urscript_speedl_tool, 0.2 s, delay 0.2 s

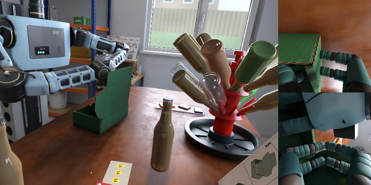R -54 291 875, 44 67 59, 29 -73 61, 0, tips 19 -5 109, 19 8 110, -19 7 109, -19 -7 109. L -108 371 908, 22 97 -13, 43 3 90, 2, tips 19 -4 104, 19 -22 111, -19 -23 112, -19 -4 103. Base. Camera 1136, 2 29 96, 100 -7 0

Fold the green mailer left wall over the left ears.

speedl(in_tool([0.005, -0.027, 0.032, 0.00, 0.00, 0.00]), a=5) # right
rq_move(255) # right
set_thumb([0.000, 0.000, 0.000]) # right
set_index([0.000, 0.000, 0.000]) # right
set_middle([0.000, 0.000, 0.000]) # right
set_ring([0.000, 0.000, 0.000]) # right
speedl(in_tool([0.000, 0.000, 0.000, 0.00, 0.00, 0.00]), a=5) # left
rq_move(255) # left
set_thumb([0.000, 0.000, 0.000]) # left
set_index([0.000, 0.000, 0.000]) # left
set_middle([0.000, 0.000, 0.000]) # left
set_ring([0.000, 0.000, 0.000]) # left
set_base([0.000, 0.000, 0.00])
